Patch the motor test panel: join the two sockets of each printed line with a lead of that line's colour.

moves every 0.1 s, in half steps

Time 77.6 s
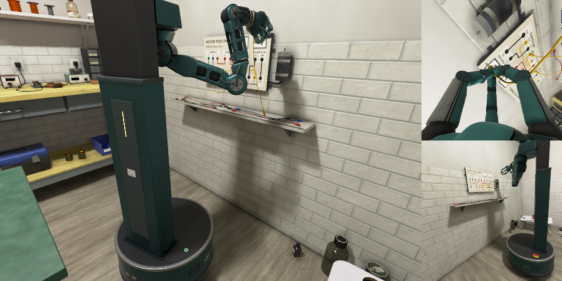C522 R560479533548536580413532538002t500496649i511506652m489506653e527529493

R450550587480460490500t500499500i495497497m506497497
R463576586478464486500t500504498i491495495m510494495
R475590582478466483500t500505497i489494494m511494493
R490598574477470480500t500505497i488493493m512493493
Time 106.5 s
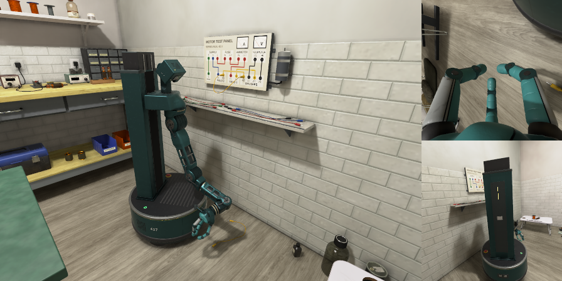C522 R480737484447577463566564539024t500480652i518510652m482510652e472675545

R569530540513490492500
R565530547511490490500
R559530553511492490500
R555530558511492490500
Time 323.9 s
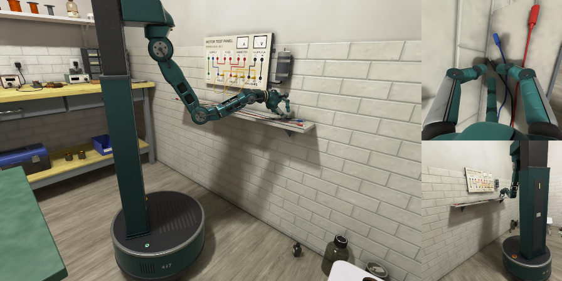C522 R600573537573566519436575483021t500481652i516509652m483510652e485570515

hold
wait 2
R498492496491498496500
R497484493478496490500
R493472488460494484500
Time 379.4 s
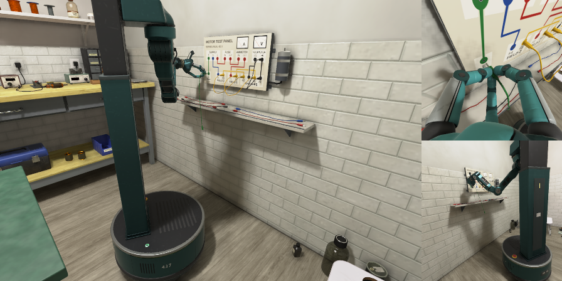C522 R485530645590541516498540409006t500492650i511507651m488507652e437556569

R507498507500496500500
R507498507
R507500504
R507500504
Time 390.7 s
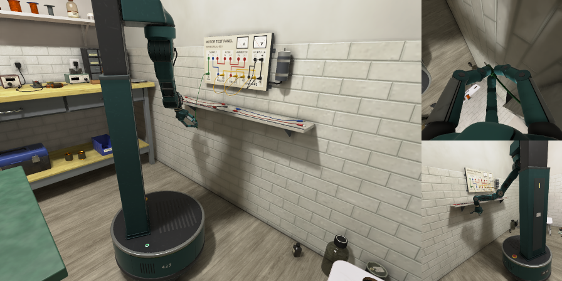C522 R470620629577564501564423501008t500489652i512507653m488507652e440562563

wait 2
Rt500505497i486493492
Ri486493492
Ri486493492m514493493
Ri486493492m514493493
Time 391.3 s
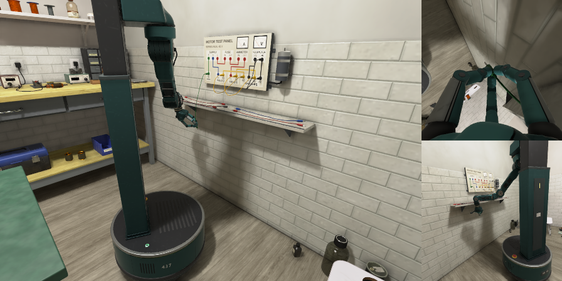C522 R470620629577564501564423501006t500491651i511507653m489506652e440562563

R497498498i486493492m514494493
R493494493501500498500t500505498i485493492m514494492
R489488488499492494500i485493492m514494492
R489478483496480488500i485494492m514494492
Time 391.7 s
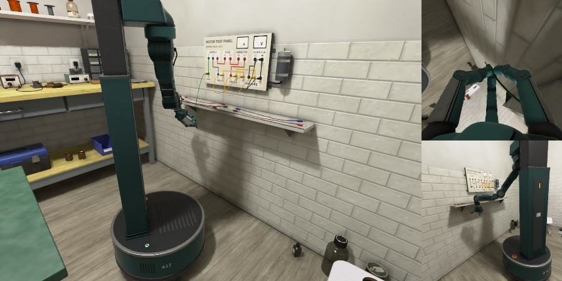C522 R469619627578562502562422503006t500491651i511506653m489506652e439564561

R489464481493466481500i486494492m514494492
R491452477489452473500i486494492m514494492
R491442477485442464500i485494492m514495492
R492434476481436459500i485494492m514495492
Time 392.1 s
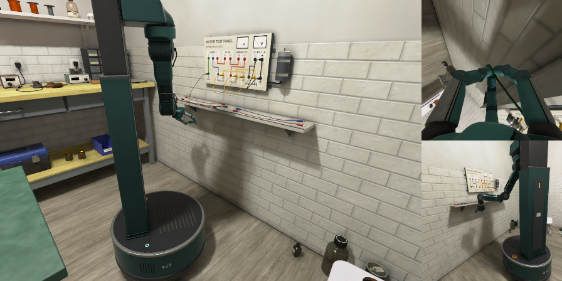C522 R467609624584548526542413526006t500491651i511506653m489506652e437571548

R490430475480434458500i485495492m514495492
R490426475479432455500i485495492m514495493
R491424477476434456500i485495492m514495493
R490418482475436455500i485495492m515495493
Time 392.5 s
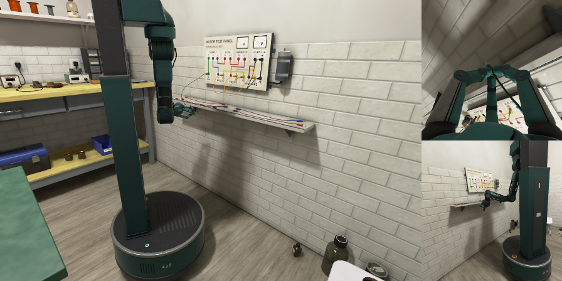C522 R465595620576532556501412548006t500491651i511506653m489506652e437578532

R492416487472440455500t500504498i484495492m515495492
R495414492469444456500i484495492m515495492
R501414498466450457500i484495492m515495492
R507414504464456460500i485495492m515495492
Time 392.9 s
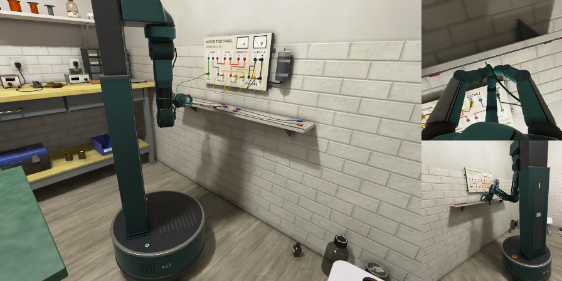C522 R463574618552527581448435555006t500491651i511506653m489506652e439579525

R512414510463462462500i485495492m515495492
R516416515461464460500i485495492m515495492
R520416520461464460500i484495492m515495492
R522414524460466462500i484495492m515495492
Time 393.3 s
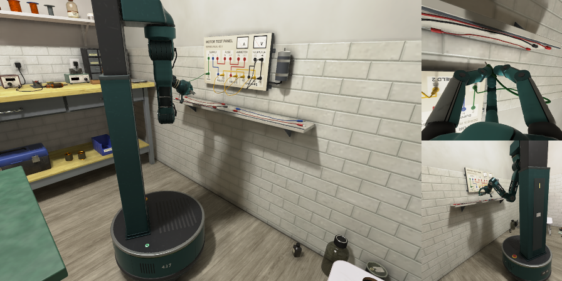C522 R466556621538537585419469550006t500491651i511506653m489506652e438577536

R526410526458466458500i484495492m515495492
R527406527457464455500i484495492m515496492
R530402527458462451500t500503499i484495492m516496492
R530400527457460448500i484496492m516496492
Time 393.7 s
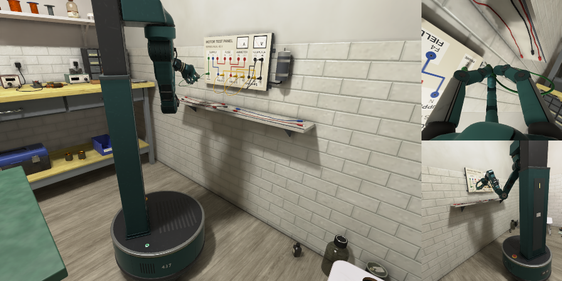C522 R471539626531551581406504533006t500491651i511506653m489506652e440567556

R530400527457460446500i484496491m516496491
R529402529459460442500i484496491m516496492
R529406529461460439500i484496491m516496492
R531410530466464439500i484496492m516496492
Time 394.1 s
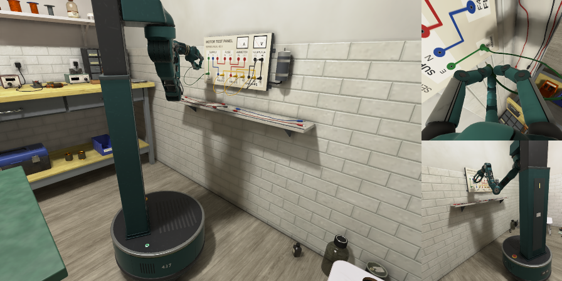C522 R477518632531562572412548497006t500491652i511506652m489506652e444552573

R530426531472470448500i484496492m516496492
R527448532480478458500i484496492m516496492
R525472528488486471500i484496492m516496492
R516494523494492484500i484496492m516496492
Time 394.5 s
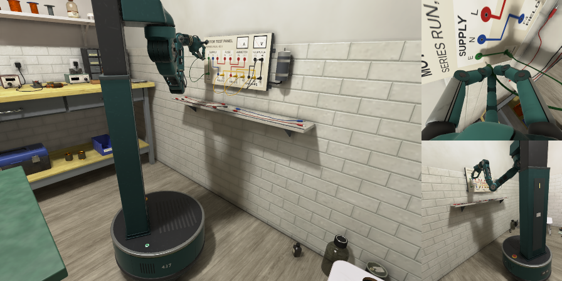C522 R483504639540563567437572470006t500491652i511506652m489506652e449544579

R510504514i484496492m516496492
Ri484496492m516496492
Rt500503499i484496492m516496492
Ri484496492m516496492
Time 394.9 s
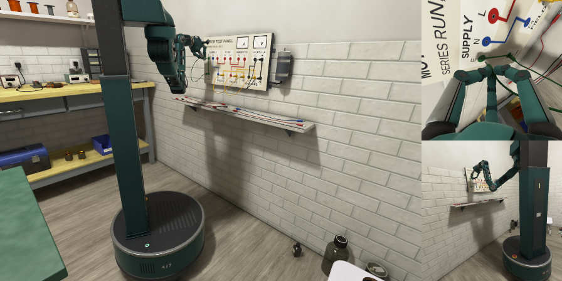C522 R485504641541562567441574467006t500491652i511506652m489506652e450545579

Ri484496491m516496491
R500500500i484496491m516496491
Ri484496491m516496491
Ri484496492m516496492
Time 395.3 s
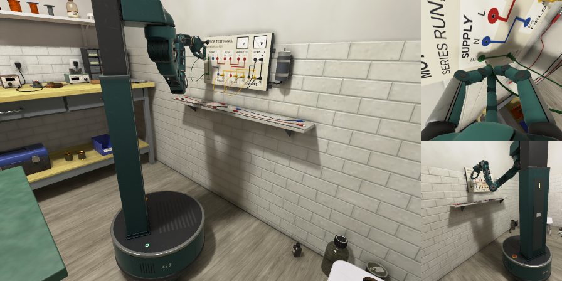C522 R485504641541562567441574468006t500491652i511506652m489506652e449545579

Rt500502498i484496492m516496492
R502500501505502496500i484496492m516497492
R507500504512506489500i484496492m516497492
R507500507512506486500i484496492m516496492
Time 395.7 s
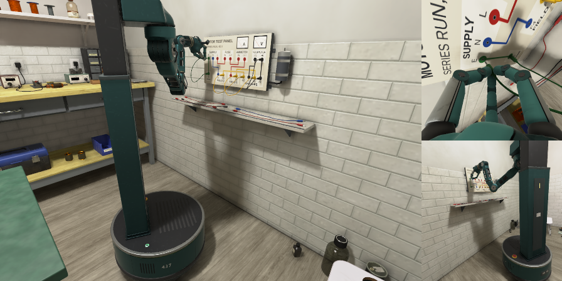C522 R486504641543560568442576470006t500491651i511506652m489506652e449547577

R506498506508504491500i484496492m516496492
R504500505i484496492m516496492
R504502505i484496492m516496492
R505502503i484496492m516496492
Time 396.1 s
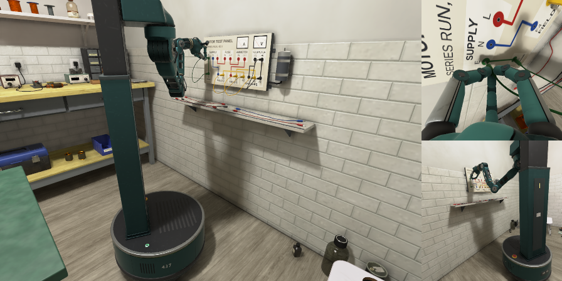C522 R487504643548554569446580476006t500490651i511506652m489506652e448549576

R503500502i484496492m516496492
Ri484496492m516496492
Rt500502500i484496492m516496492
Ri484496492m516496492
Ri484496492m516496492
Rt500502499i484496492m516496492
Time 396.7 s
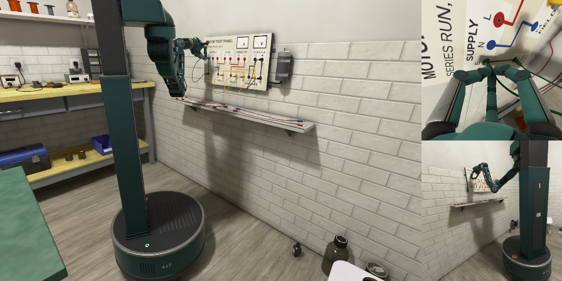C522 R487504643548554569446580476006t500491652i511506652m489506652e448549576

R504502505i484496492m516496492
R511502512i484496492m516496492
R513500513i484496491m516496491
R509500508i484496491m516496491
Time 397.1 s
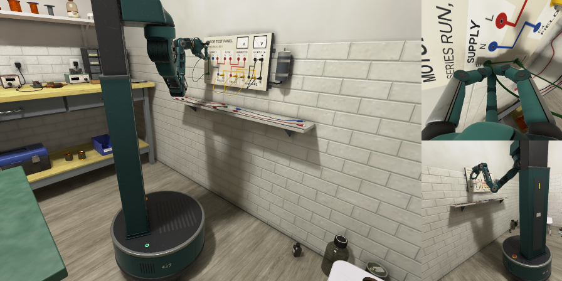C522 R489504645548554569446580475006t500491651i511506652m489506652e449548576

Ri483496492m516496492
Ri484496492m516496492
Ri484496492m516496492
R503500502t500501499i491498496m508498496
R500500500t500499500i499500500m501500500
Ri501500500m499500500
R500498500t500498500i501501500m499501500
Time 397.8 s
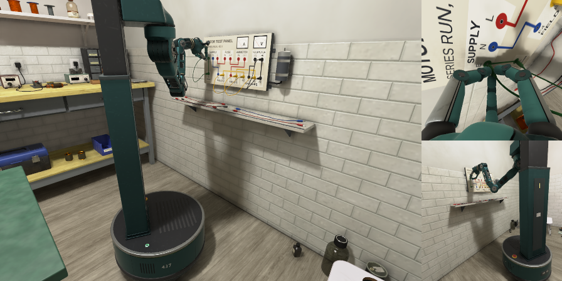C522 R489504644548554569446580475008t500490651i512507653m488507652e449548576

R498496499t500497500i501501499m499501499
R499494497497498501500t500497500i502501499m498501499
R498496496496498502500t500497500i502501499
R497502493495498504500i502501500
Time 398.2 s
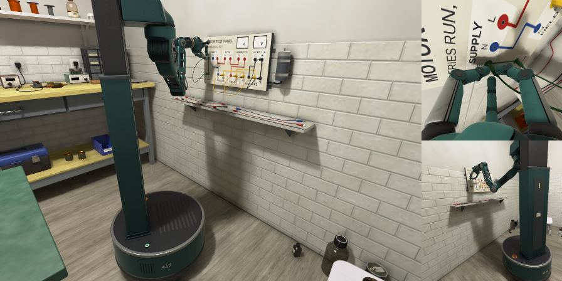C522 R488503644547555569445579474014t500487651i514508652m486508651e450547577

R495508497497498505500t500497501i501500501m499500501
R497510501497498505500t500497501
R499510502t500497501
hold
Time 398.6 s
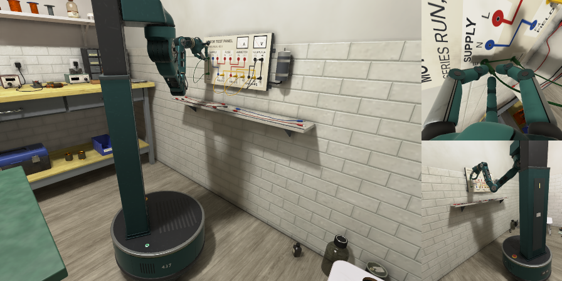C522 R488505644544558568443577471018t500483652i515509653m485509652e450547577

hold
Rt500502500i497499500m502499500
Rt500505500i496497500m504498500
Ri495497500m504498500
Rt500505500i495497500m504497500
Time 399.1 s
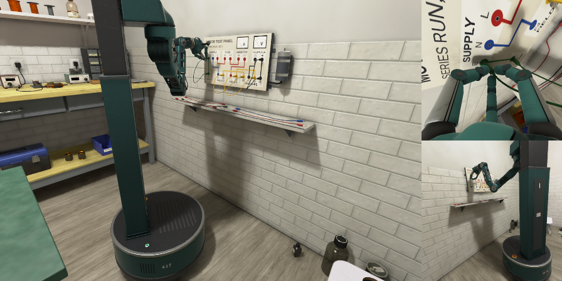C522 R488505644544558568443577471011t500487652i512507653m488507653e450547577

Rt500505500i495497500m504497500
Rt500499500i500500499m505497500
Rt500505497i492495495m507496496
Rt500507496i491495494m507496495
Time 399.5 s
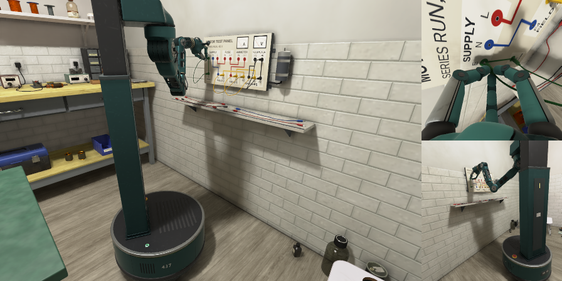C522 R488505644544558568443577471008t500487653i511506653m490506653e450547577

Rt500507497m507496495
R503498502i491495496
R507498504
R509498508
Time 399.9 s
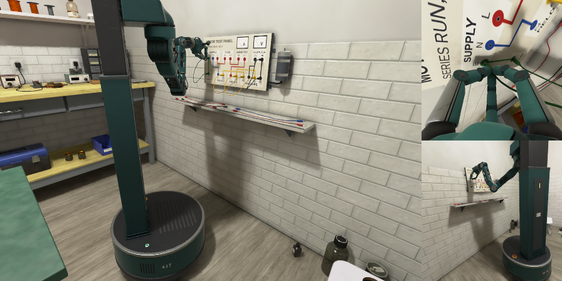C522 R488505644544558568443577471005t500490652i510506653m491505652e450547577

R513500513
R515502517
R518504519
hold
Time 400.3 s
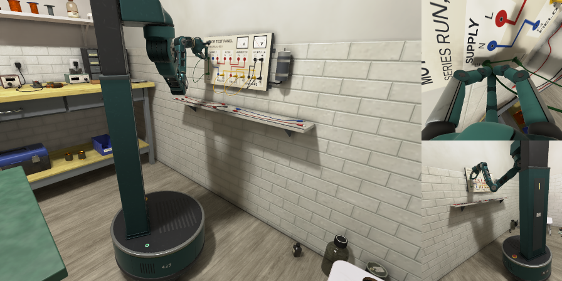C522 R489504645544558568443577471005t500490652i510506653m490506652e451546578

R516506515
hold
hold
hold
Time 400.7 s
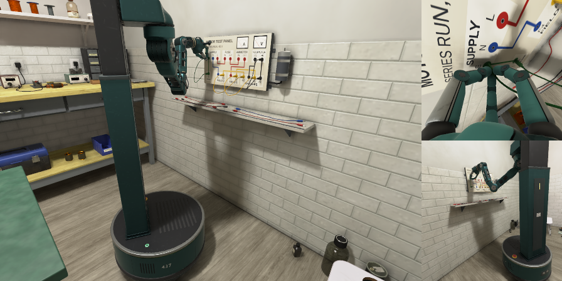C522 R489504646544558568443577471005t500491652i510506653m490506652e451546578

R507502507
R503500502t500503499i493496497m505497498
R502500501t500501499i498499499m502499499
R503498499t500499500i501500500m499500500
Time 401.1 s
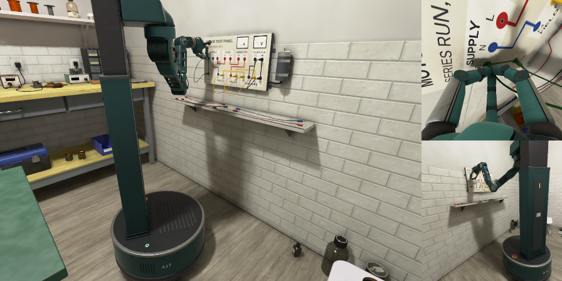C522 R489504645544558568443577471005t500490652i510506653m490506652e451546578

R503498499i501501500m499501500
R503498499t500498500i502501500m498501500
R501496498t500497500i502501500
R499494497t500494500i505503500m495503500
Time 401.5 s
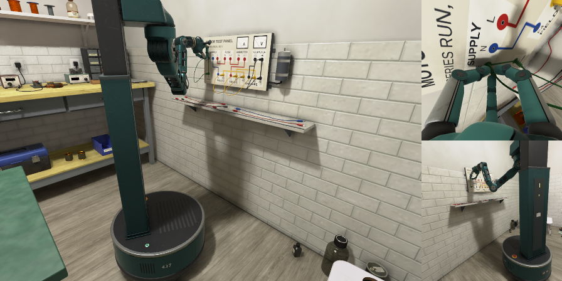C522 R489504645545558568443577471011t500487652i513507653m487507653e451546578

R497492493t500494500
R494490491m497502500
R490490489
R490488486502500504500t500498501
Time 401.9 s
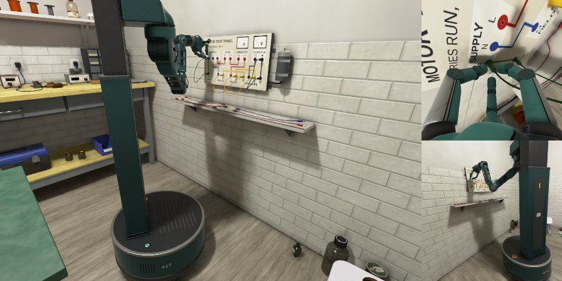C522 R488502643544558568443577471021t500482652i517510653m484509653e450545579

R480482482507502514500
R470476480516502527500
R456474483528502542500
R448474488535504556500
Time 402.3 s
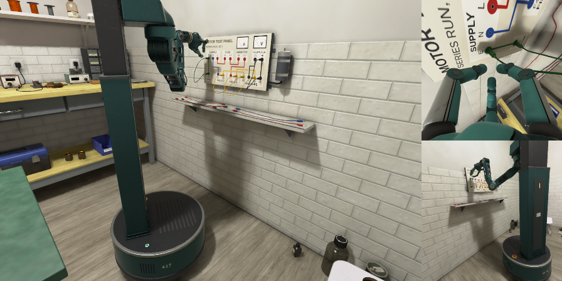C522 R482497640534557575429568481022t500481653i517510653m484509653e448541581

R446478496538504566500
R443486503541504569500
R441498509540504571500
R441508517537504572500
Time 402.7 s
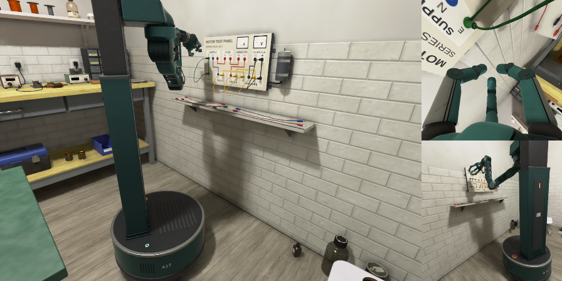C522 R469494640511544589404528498022t500481653i517510653m484509653e445540583

R443520522533504574500
R443530525532504576500
R448540525529506576500
R450546525526508577500
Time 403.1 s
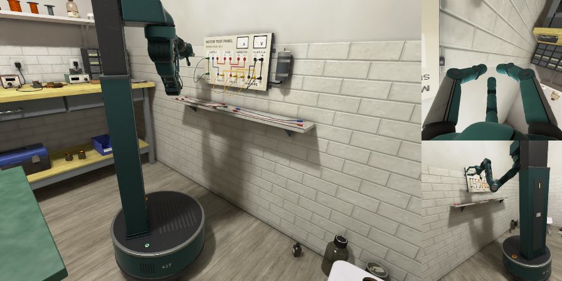C522 R455501646495520598406466502022t500481653i517510653m484509653e442547578

R456550524524510577500
R462552521522512579500
R470554516520514580500
R477552514515514579500
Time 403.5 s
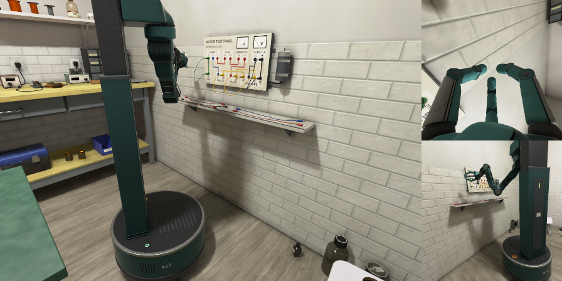C522 R447512651498502600440420500022t500481653i517510653m484509653e440556569

R482550512512514580500
R486548510510514580500
R492546512507516581500
R497546512504516582500
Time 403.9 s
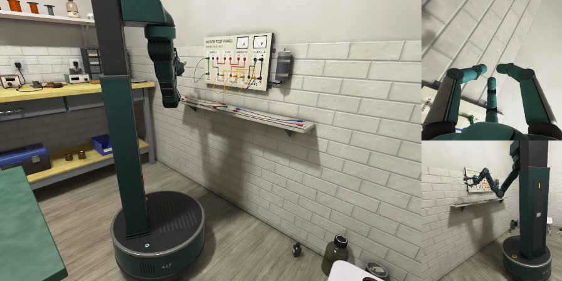C522 R445521653508497600487401498022t500481653i517510653m484509653e440562563

R500548512500516581500
R502550511495516580500
R502552511494516579500
R502556511494516579500
